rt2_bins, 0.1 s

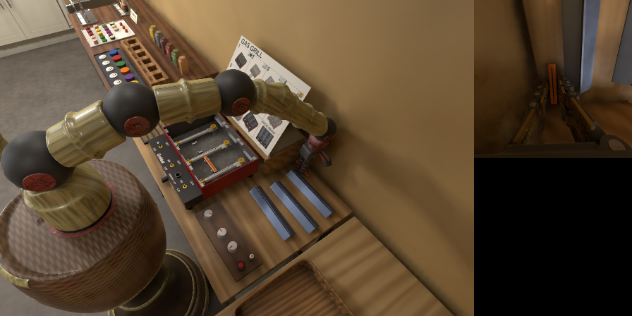R 773 -273 26, 10 13 -99, -95 30 -5, 20. Base. Camera 79 -542 946, 45 43 -78, 69 -72 0

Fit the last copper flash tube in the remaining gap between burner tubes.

0 128 128 128 128 128 128 241 128 128 128
